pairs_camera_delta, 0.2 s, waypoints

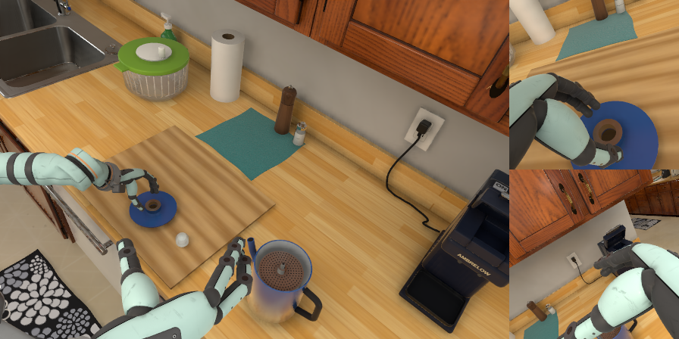R -64 71 330, -10 -47 88, 99 5 14, 81, tips 13 -10 103, 18 89 104, 3 90 105. L -268 72 933, 29 77 58, -35 64 -68, 48, tips 13 -9 105, 18 -70 105, 3 -70 105. Base. Camera 813, 11 -70 -71

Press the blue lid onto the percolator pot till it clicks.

R: position x=+1 y=+0 z=+0 rotation rx=+0.1 ry=+0.0 rz=+0.0 | L: position x=+2 y=+4 z=+10 rotation rx=+2.3 ry=-4.7 rz=+4.9 grip=+1 thumb thumb_x=+0 thumb_y=+0 thumb_z=+0 index index_x=+0 index_y=+0 index_z=+0 middle middle_x=+0 middle_y=+0 middle_z=+0 | base forward=+0 left=+0 turn_left=+0.0
